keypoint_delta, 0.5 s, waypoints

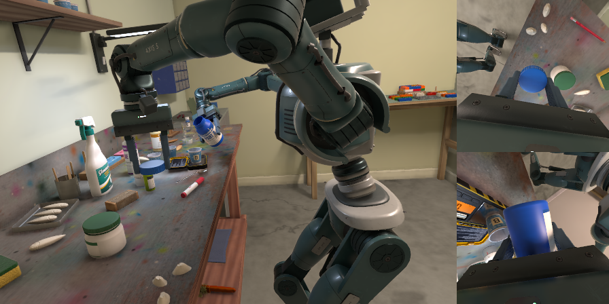R -99 270 1121, 13 68 -72, 89 -40 -21, 65. L -179 189 572, 0 100 -1, -98 0 -22, 51. Base. Camera 392, -3 29 96, 100 10 0

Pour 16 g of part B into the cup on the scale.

R471527530547515519531502526 L500500500504500500496500498 B500500500
